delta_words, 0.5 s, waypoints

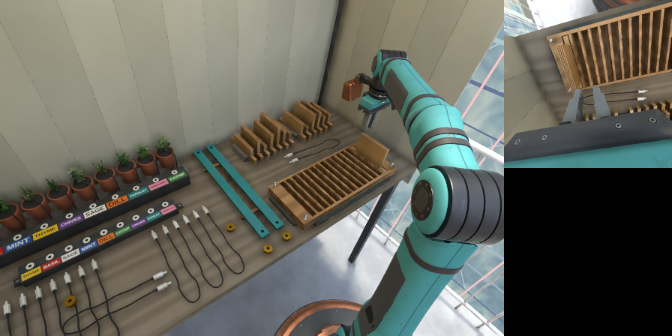R 424 616 846, 0 100 0, -82 0 -57, 19. Base. Camera 805, 2 70 71, 100 -3 0

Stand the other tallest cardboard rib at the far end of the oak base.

R left 192 up 13 away 64 tipaway 0 B500500500
